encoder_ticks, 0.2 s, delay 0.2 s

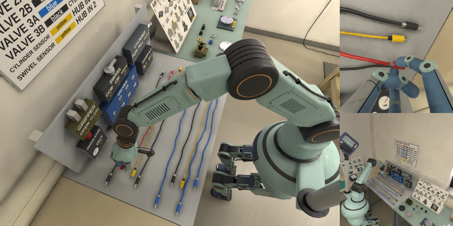R joints -23 39 81 16 39 -61, 542 301 54, 11 30 -95, 30 90 32, 18, tips 0 28 101, 11 1 143, -11 2 143. Torso joints 216. Base. Camera 312 435 787, 17 -49 -86, -94 -34 1
1789,2488,2972,2229,2494,1359,18,0,28,101,11,1,143,-11,2,143,216,0,0,2048

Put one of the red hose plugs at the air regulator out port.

1771,2437,3014,2147,2451,1634,14,0,28,101,-9,1,131,8,0,132,216,0,0,2048
